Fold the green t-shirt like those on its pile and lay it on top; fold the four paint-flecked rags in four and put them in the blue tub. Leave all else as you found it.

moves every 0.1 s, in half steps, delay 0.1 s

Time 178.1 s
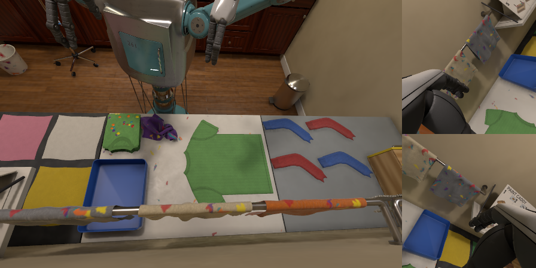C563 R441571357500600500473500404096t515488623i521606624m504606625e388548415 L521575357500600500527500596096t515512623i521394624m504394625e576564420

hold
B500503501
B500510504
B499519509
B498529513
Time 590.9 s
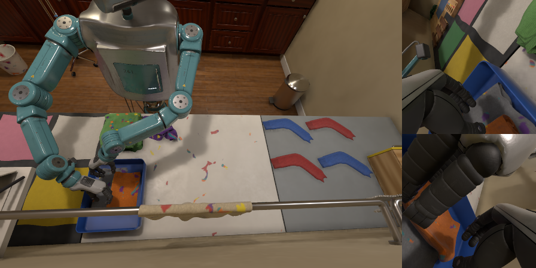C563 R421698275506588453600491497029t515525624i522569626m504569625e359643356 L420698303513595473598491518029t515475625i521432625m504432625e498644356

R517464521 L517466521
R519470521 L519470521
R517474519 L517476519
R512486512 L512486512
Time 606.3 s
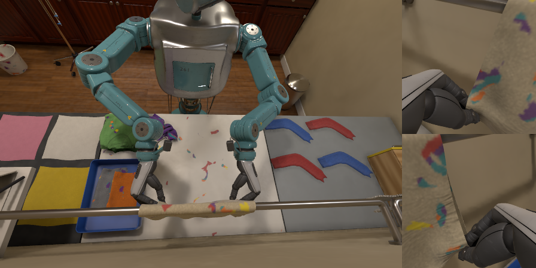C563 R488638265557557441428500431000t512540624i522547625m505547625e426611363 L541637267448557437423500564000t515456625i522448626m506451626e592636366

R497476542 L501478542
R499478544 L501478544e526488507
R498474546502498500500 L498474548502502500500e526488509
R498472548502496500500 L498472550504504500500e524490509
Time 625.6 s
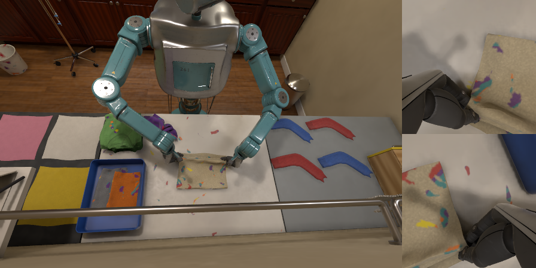C563 R498717328563571531436570469000t512540624i522547625m505547625e428639362 L553717326439571535439429535000t514456624i522448626m506450626e606659381

R500496500504500500500 L500498500504500500500
R500496502506500500500 L500494502506500500500
R500496504506500498500 L500494504506500500500
R500496506506500498500 L500496506506500500500
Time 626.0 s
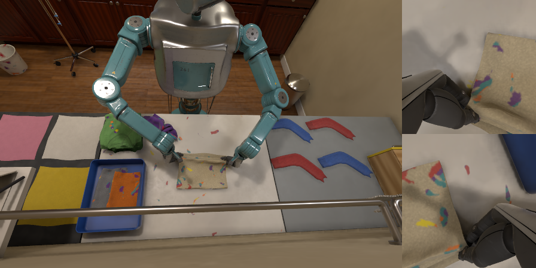C563 R498716329564570533437572471000t512540624i522547625m505547625e429639362 L553716327438569537439428533000t514456624i522448626m506450626e605658380

R500498508506500500500 L500498508506500498500
R500500510506500500500 L500500510506500498500
R500502512506500500500 L502502512506500500500
R500504512 L502504512
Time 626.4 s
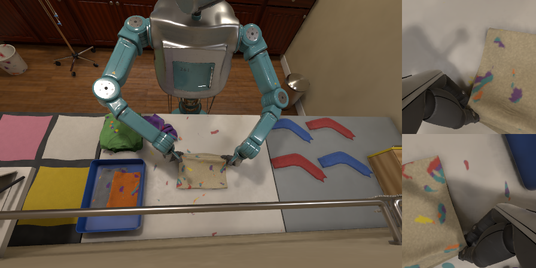C563 R498716331564568536437573474000t512540624i522547625m505547625e429640362 L553715329439568540438427530000t514455624i522448626m506451626e605659380

R502506512502500500500 L502508512504500500500
R502506508502500500500 L500508510
R500504504
hold
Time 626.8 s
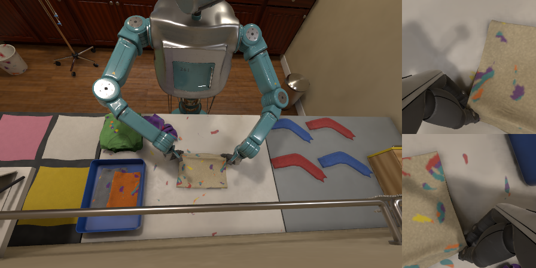C563 R498717332564568537437573475000t512540624i522547625m505547625e428640363 L553717331439567541438427528000t514456624i522448626m506450626e605659381

hold
hold
hold
hold
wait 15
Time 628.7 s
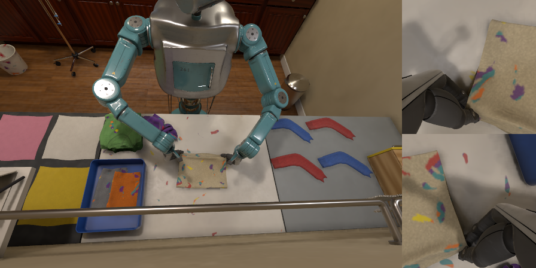C563 R498717332564568537437573475000t512540624i522547625m505547625e428640363 L553717331439567541438427528000t514455624i522448626m506450627e605659381

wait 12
R498500500t507535482 L502498500t505467482i496525487
R496498500t506526488i497485492m500494496 L504498500t504476488i497517492m499509494
R496496500t504506496i499504500m499507499 L506496500t502497497i499500498m499495499
R496496500t503490500i500514501m499515501 Lt501514500i498490499m499486499
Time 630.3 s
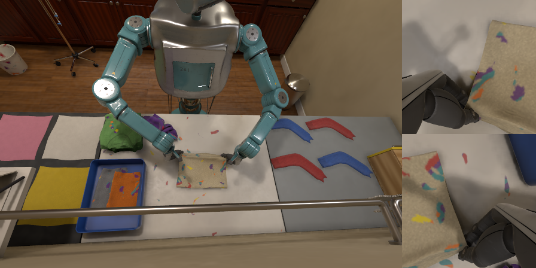C563 R497716332564568537437573475000t512540624i522548625m505548625e428640363 L554716331439567541438427528000t515455624i524449626m505450626e606659381

R496498502t503487500i500518501m500514500 L506496500t500518500i497486499m500484499
R494498502t502485501i499517499m500515500 L506496502t501519501i498486499m500486499
R494496500t500493501i499508500m500507500 L504496502t500509500i499493500m500495500
R492496500t500498500i500501500 L506498500t500502501i500498501
